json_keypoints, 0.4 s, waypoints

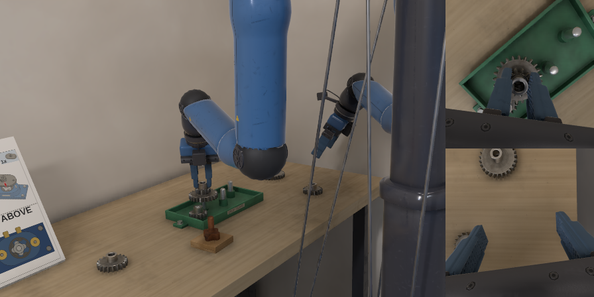R 431 -296 984, 48 18 -86, 42 -91 5, 94. L 455 123 968, 24 -17 -95, -57 -82 0, 24. Base. Camera -616 767 1375, 81 -54 -25, -56 -82 -5
{"right": {"points": [373.1, -317.2, 1086.3, 407.4, -244.1, 980.8, 455.1, -347.5, 986.3]}, "left": {"points": [425.5, 143.8, 1082.6, 442.6, 105.1, 968.2, 467.3, 141.1, 968.0]}, "base": [0.0, 0.0, 0.000]}

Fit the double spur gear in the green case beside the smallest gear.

{"right": {"points": [372.7, -317.1, 1086.4, 407.1, -244.0, 981.0, 454.8, -347.4, 986.4]}, "left": {"points": [425.3, 144.1, 1058.8, 449.1, 115.5, 944.3, 460.4, 132.0, 944.3]}, "base": [-0.1, 0.1, 0.000]}
